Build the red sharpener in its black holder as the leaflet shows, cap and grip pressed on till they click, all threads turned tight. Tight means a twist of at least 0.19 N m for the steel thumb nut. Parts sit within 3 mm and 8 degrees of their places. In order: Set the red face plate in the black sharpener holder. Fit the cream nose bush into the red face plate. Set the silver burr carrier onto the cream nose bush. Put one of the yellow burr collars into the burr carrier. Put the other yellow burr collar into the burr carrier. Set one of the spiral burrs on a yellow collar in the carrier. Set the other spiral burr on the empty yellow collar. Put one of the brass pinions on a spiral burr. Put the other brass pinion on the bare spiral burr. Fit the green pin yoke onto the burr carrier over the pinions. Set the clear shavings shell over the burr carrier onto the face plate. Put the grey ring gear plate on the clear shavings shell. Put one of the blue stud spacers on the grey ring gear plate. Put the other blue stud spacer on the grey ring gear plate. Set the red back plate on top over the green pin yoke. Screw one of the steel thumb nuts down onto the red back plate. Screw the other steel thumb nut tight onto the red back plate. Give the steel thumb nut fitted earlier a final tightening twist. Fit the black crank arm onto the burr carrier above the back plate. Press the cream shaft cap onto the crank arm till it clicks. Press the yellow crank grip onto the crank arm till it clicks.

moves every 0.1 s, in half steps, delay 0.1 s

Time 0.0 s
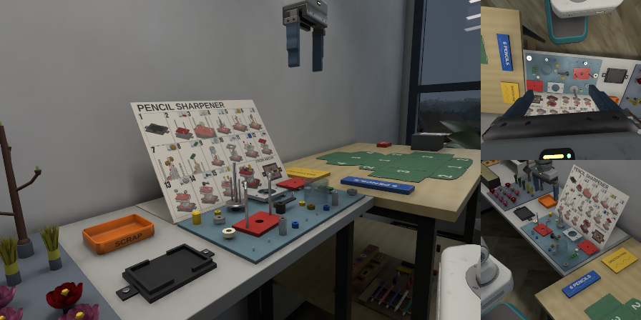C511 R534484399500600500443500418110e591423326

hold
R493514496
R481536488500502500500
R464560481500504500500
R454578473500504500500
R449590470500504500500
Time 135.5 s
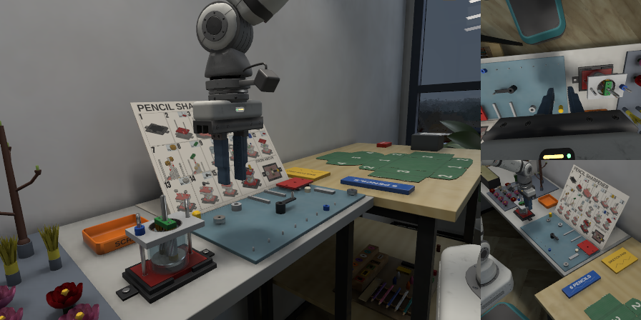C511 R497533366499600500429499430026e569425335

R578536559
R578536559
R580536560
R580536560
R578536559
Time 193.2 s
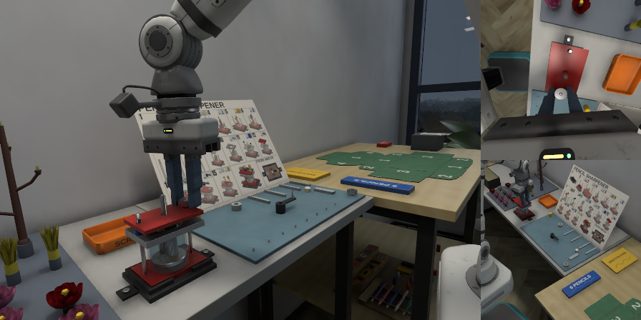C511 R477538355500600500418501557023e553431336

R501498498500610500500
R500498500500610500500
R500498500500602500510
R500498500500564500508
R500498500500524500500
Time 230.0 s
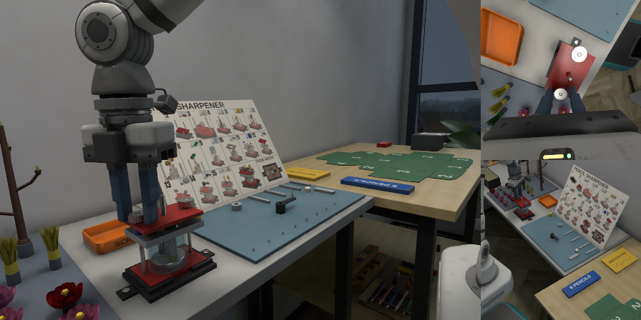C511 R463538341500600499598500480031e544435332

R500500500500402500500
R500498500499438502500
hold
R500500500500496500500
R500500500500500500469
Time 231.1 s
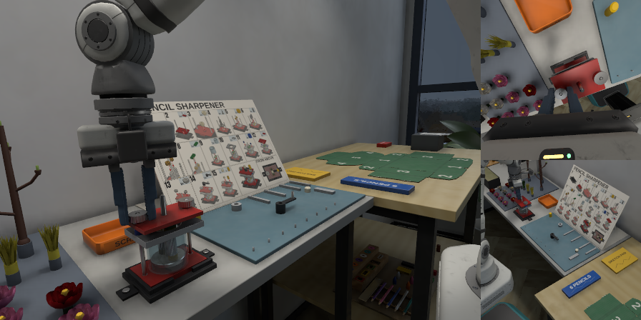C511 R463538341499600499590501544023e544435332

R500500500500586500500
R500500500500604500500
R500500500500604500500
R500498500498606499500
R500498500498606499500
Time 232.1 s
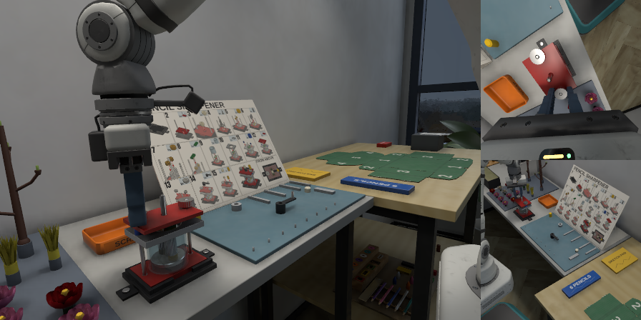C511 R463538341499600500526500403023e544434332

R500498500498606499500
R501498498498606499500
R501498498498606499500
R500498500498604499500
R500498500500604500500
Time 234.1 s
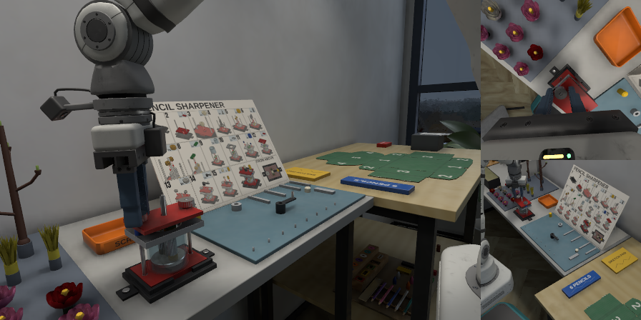C511 R463538341500600500491500600030e544435332

R502500499500456500500
R502500499500412500500
R500500500500396500500
R500500500500396500500
R500500500500394500500
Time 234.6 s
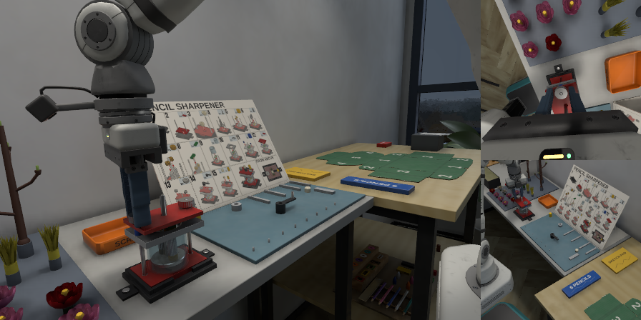C511 R463538341500600500436500577030e544435332

R500498500500394500500
R500498500500394500500
R500500500500396500500
R500500500500396500500
R500500500500394500500
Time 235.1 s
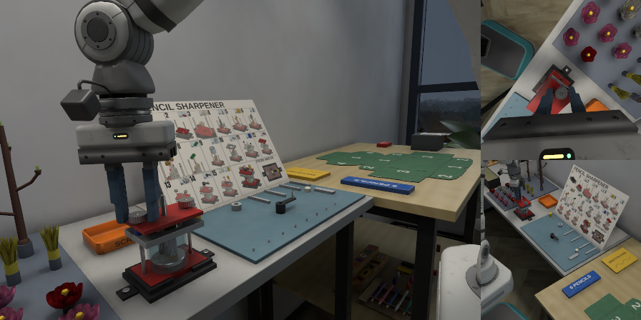C511 R463538341500600500400500490030e544435332

R500500500500394500500
R500500500500394500500
R500500500500394500500
R500500500500396500500
R500500500500396500500
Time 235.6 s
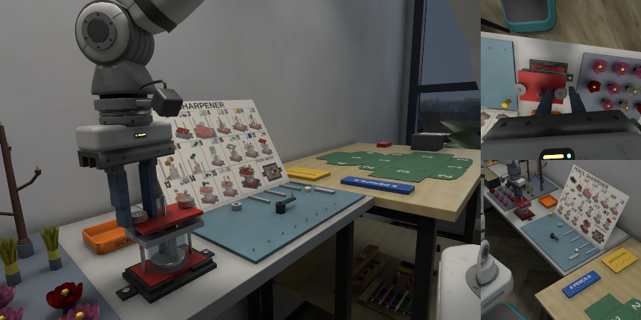C511 R463538341499600500453500412030e544435332

R500500500500394500500
R500498500500394500500
R500498500500396500500
R500500500500396500500
R500500500500394500500
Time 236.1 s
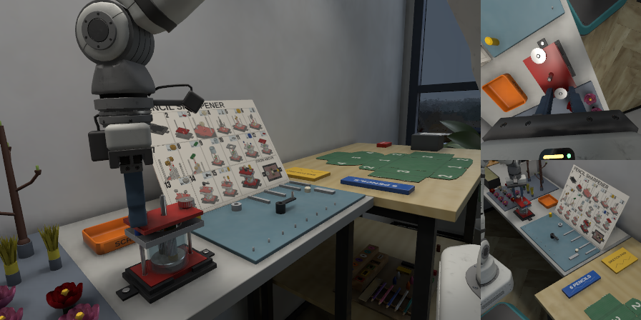C511 R463538341499600499546500411030e544435332

R500500500500394500500
R500500500500394500500
R500500500500396500500
R502498501500396500500
R502498501499394502500
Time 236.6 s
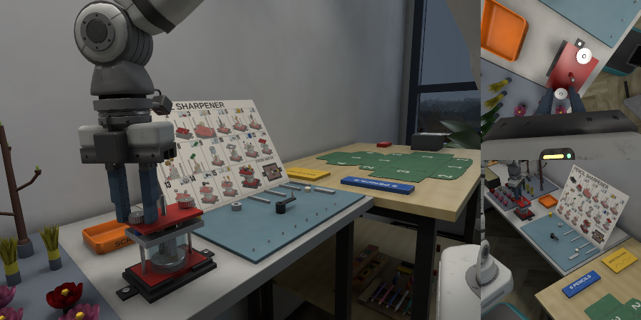C511 R463538341500600499599500489030e544435332

R500500500499394502500
R500500500500394500500
R500500500500394500500
R500500500500396500500
R500500500500404500500
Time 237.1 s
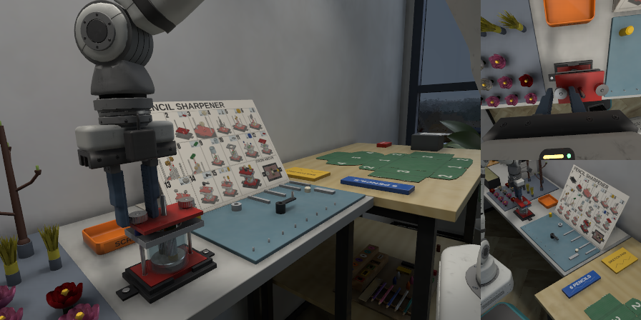C511 R463538341500600499564501576030e544435332

R501500498500438500500
hold
R500498500499496502500
R500498500499500502469
hold
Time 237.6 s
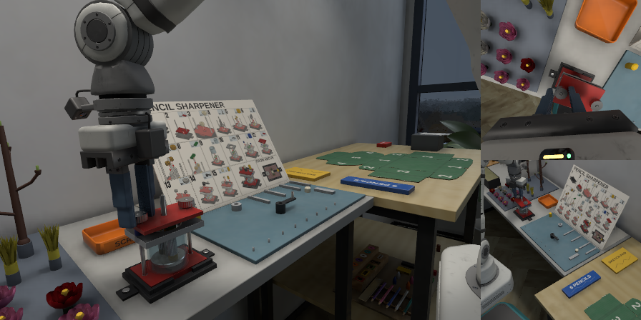C511 R463538341500600499532501595030e544435332

R500500500
hold
hold
hold
R500500500500544500500
R500500500500588500500
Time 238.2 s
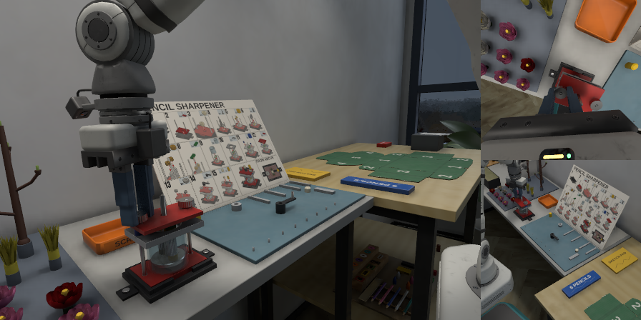C511 R463538341499600499535501594023e544435332

R500500500501604498500
R500500500501604498500
R500500500500604500500
R500500500500606500500
R500500500500606500500
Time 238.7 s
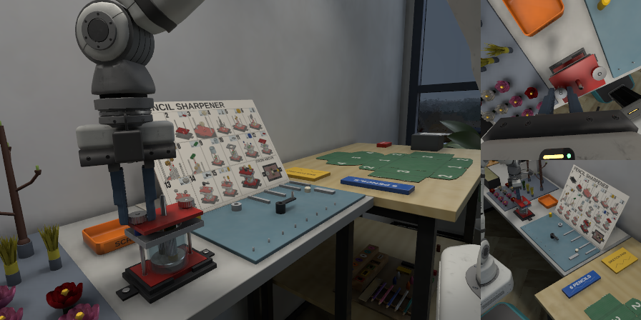C511 R463538341499600499597501525023e544435332

R500500500500606500500
R500500500498606499500
R502500501498606499500
R502500501500606500500
R500500500499606498500
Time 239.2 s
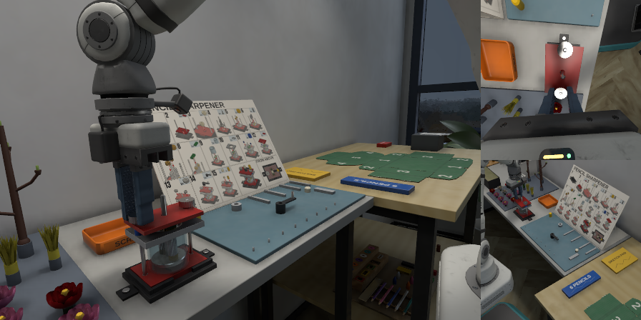C511 R463538341499600499575501434023e544434332

R500500500499606498500
R500500500500608500500
R500500500500608500500
R502500499498608499500
R501500498498608499500
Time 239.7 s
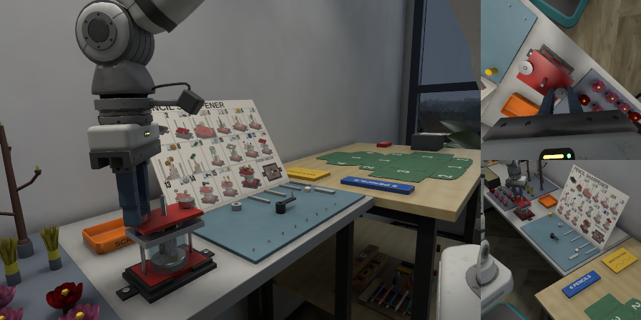C511 R463538341499600500488500401024e544435332

R501500498500608500500
R500500500500608500500
R500500500500606500500
R500500500500608500500
R500500500500608500500
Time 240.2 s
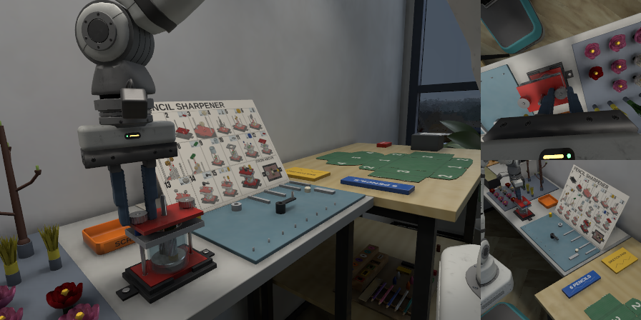C511 R463538341499600500411500455024e544435332

R500498500500608500500
R500498500500608500500
R500500500500608500500
R500500500500608500500
R500500500500608500500
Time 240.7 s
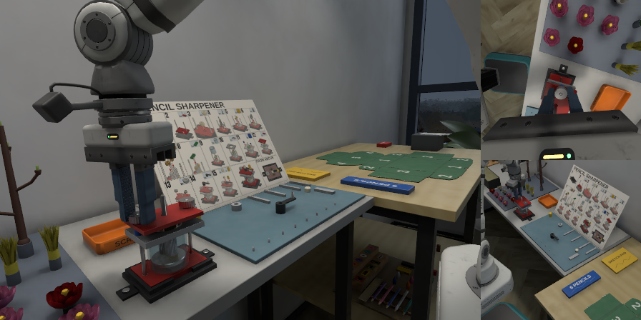C511 R463538341500600500413500549024e544435332

R500500500500606500500
R500500500500608500500
R502498501500602500500
R502498501500564500500
R501498498500526500500
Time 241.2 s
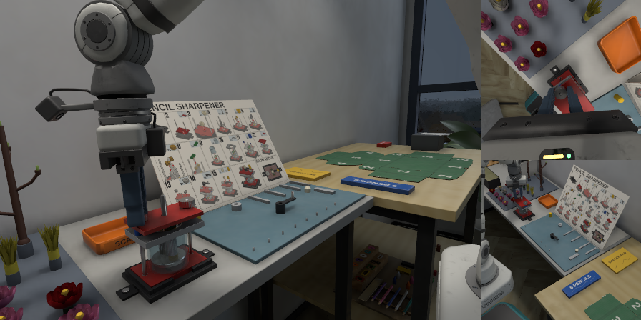C511 R463538341500600500485500599024e544435332

hold
hold
R500500500500500500510
R500500500500500500507
hold
hold
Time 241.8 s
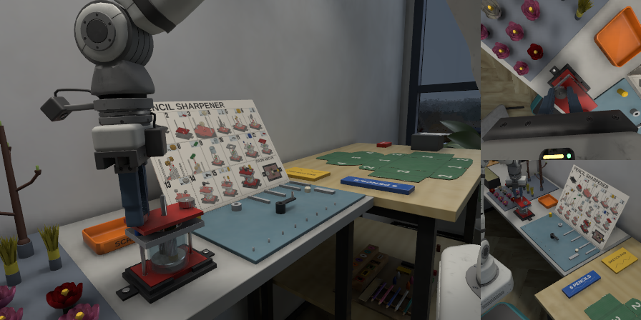C511 R463538341500600500490500600028e544435332

hold
hold
R502476501
R505454504500496500500
R512456510499478502500
R514474515500454500500
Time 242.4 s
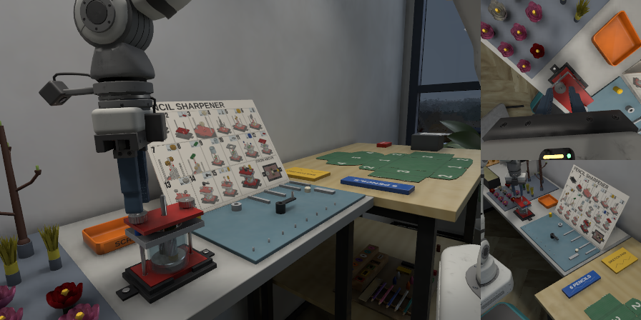C511 R464532341500600500487500599031e546433332

R512488514500438500500
R509492511500430500500
R510494509500426500500
R510496509500424500500
R511496512500426500500
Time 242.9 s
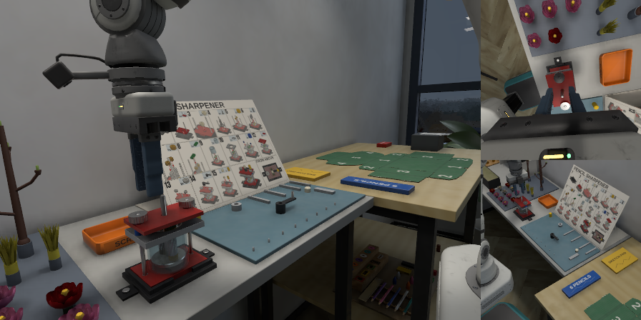C511 R467529345500600500433500574031e550432332

R513496512502426501500
R514496515502426501500
R514496515500426500500
R512498514500424500500
R513498512501424498500
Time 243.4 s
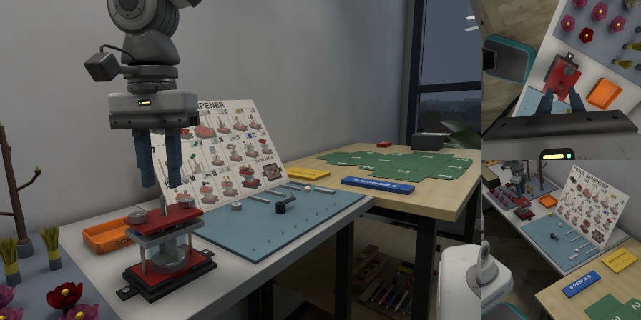C511 R471528348499600500401499514031e553430333

R513498512501426498500
R512498514500426500500
R513498512500426500500
R512498510500426500500
R508500509500426500500
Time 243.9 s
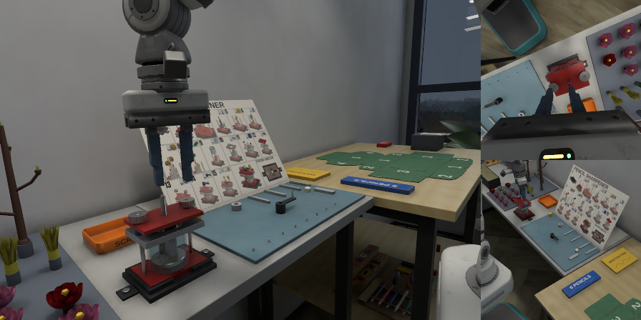C511 R474528351499600500415499447031e556429334

R508504509500430500500
R511514512500446500500
R514524515500466500500
R510532509500484500500
R503538503
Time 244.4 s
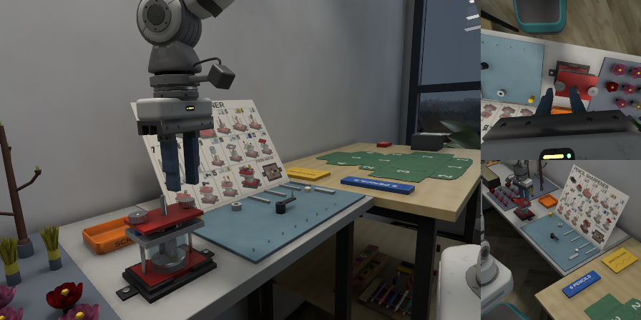C511 R477531355499600500450499414031e557429335

R500534500
R500524500500500500469
R500512500
hold
hold
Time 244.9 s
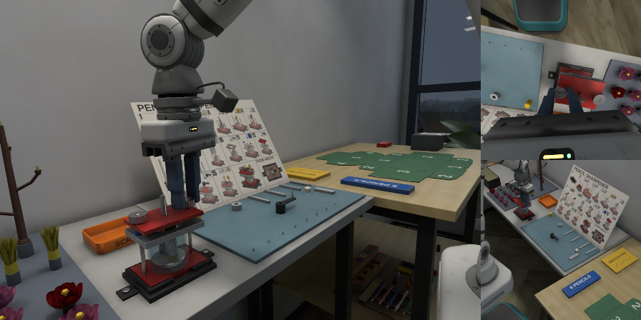C511 R477538355499600500450499413024e554430336

hold
hold
R500500500502546501500
R500500500502590501500
R500500500500606500500
R500500500498608499500
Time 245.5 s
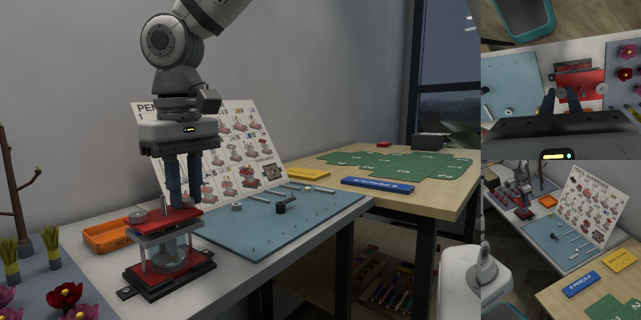C511 R477538355499600501420500441023e554430336

R500500500500610500500
R501500498499610502500
R501500498499610502500
R498500499500610500500
R498500499500610500500
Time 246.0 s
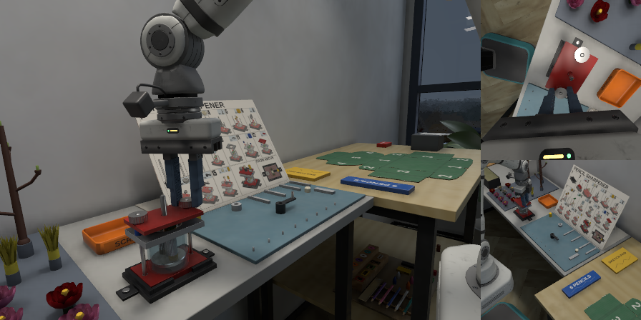C511 R477538355500600501406499535023e554430336

R498500499499610502500
R498500499499612502500
R500500500500604500500
R500500500500566500500
hold
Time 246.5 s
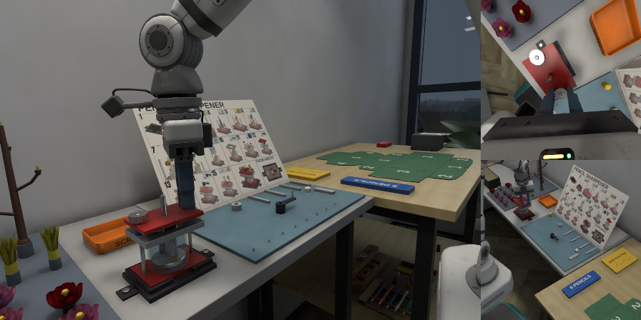C511 R477538354500600500473500596024e553430336

hold
hold
R500500500500502500510
R500500500500502500507
hold
hold
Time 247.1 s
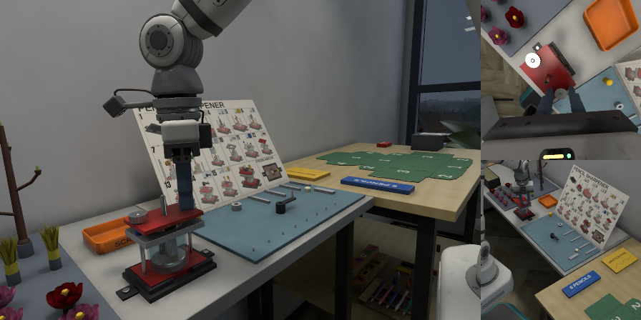C511 R477538354500600500478500598030e553430336

hold
hold
R505478506
R512460514500498500504
R533470535500488500500
R551496558500478500500
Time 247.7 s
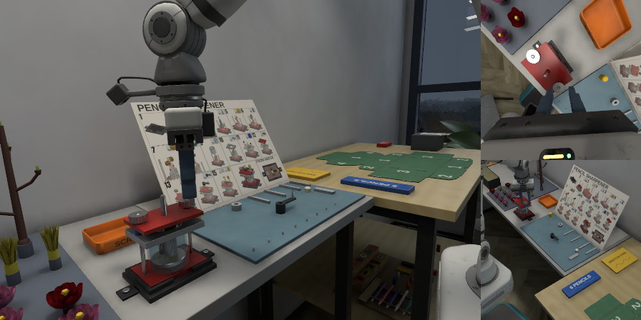C511 R479533357499600500477500597030e556429335

R563516569500474500500
R566524572501474498500
R568528573501474498500
R566528572500474500500
R566528572502474501500
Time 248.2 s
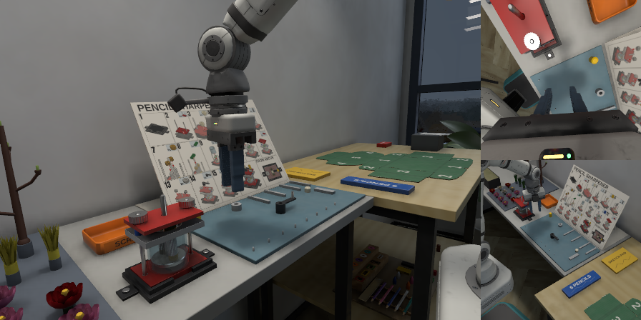C511 R496538375500600500454500589034e564427340

R566528572502474499500
R566530572501474498500
R563530569501474498500
R553528560500478500500
R542526546500482500500
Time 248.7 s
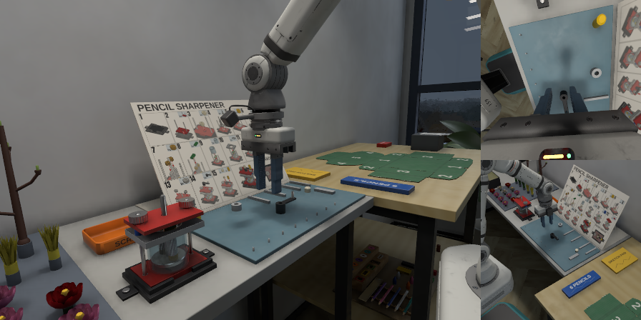C511 R514546394500600500434500575034e567428346

R528528532502488499500
R516526517502496499500
R506516506
hold
hold
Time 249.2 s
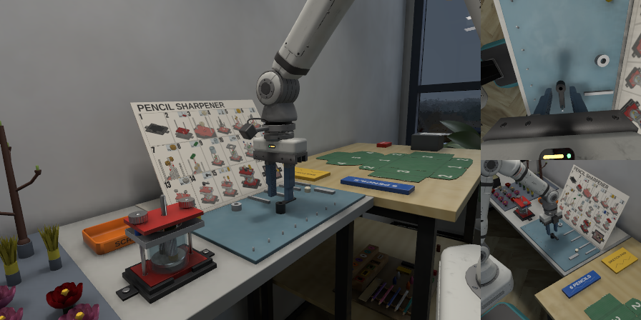C511 R519552400500600501430500571034e566429352

R500500500
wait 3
R500514500
R502528501
R502532501
R500524500
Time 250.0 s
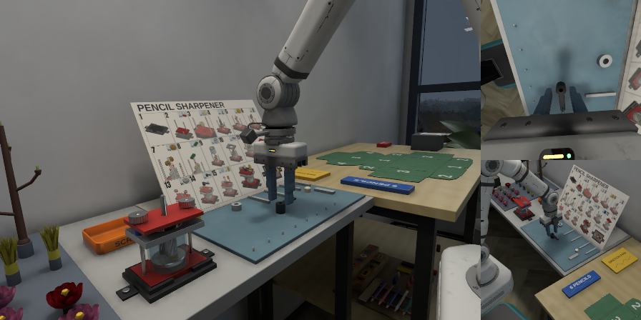C511 R519555400500600501430500571034e565430353

R500512500
hold
hold
R500500500500500500465
hold
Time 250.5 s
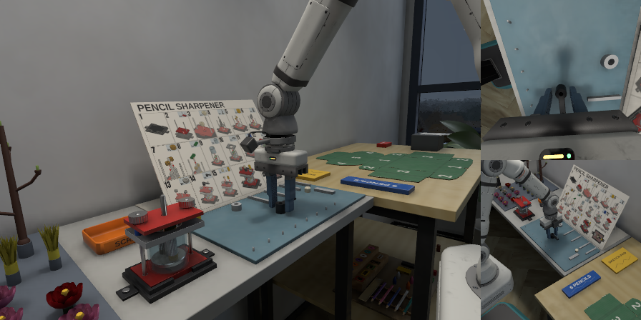C511 R519558400500600501430500571034e563431355

hold
hold
hold
hold
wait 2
R499480498
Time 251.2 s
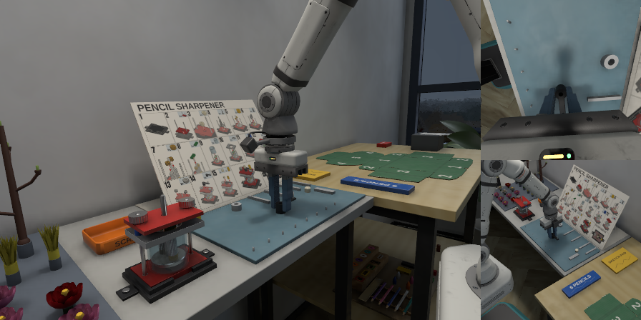C511 R519558400500600501430500571021e563431355

R492460491
R477448474
R457446456
R443452439
R436458428
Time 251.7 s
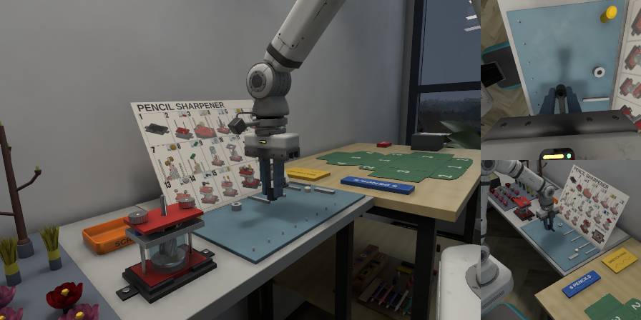C511 R513547393500600501430499571021e566428348

R433462425
R431462425
R433462425
R432462427
R432462427
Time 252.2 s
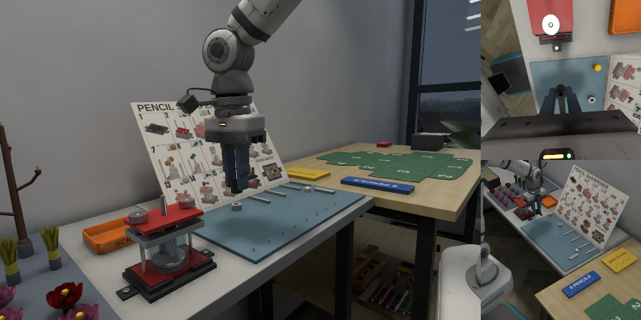C511 R495537373501600501430500571021e564427340

R432462427
R432464427
R437466431500502500500
R447474442
R458484454
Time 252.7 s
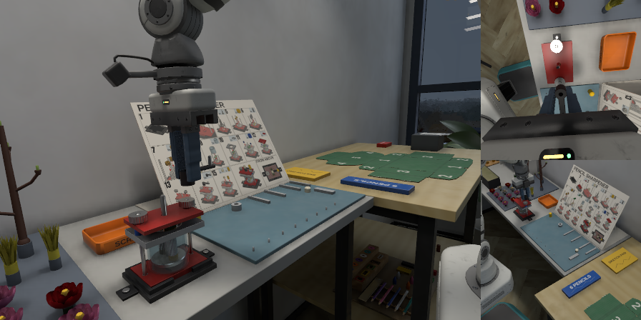C511 R477527354501600501430500572021e558429335

R470500468
R479510479
R488508490
R497504497
hold
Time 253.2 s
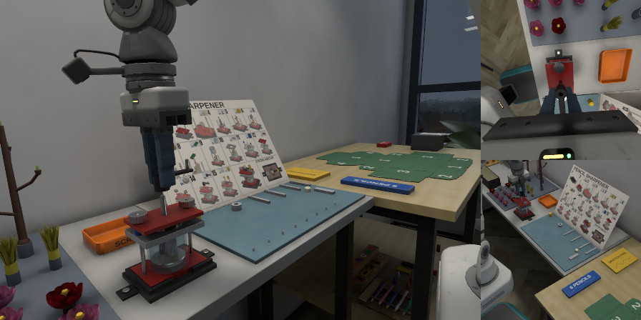C511 R470527348501600501430500572021e553430333

hold
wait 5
R500504500
R500510500
R500514500
R502516501
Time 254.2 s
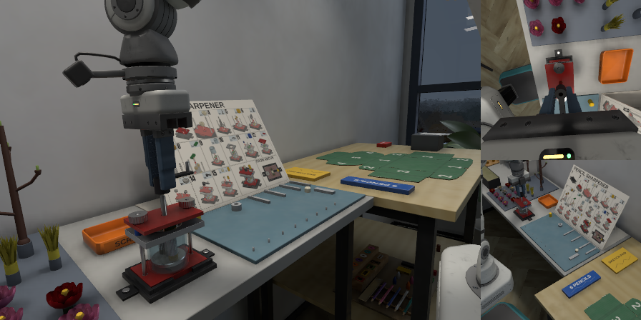C511 R471529348501600501430500572021e552431333

R502524499
R500534500
R500530500
R500520500
hold
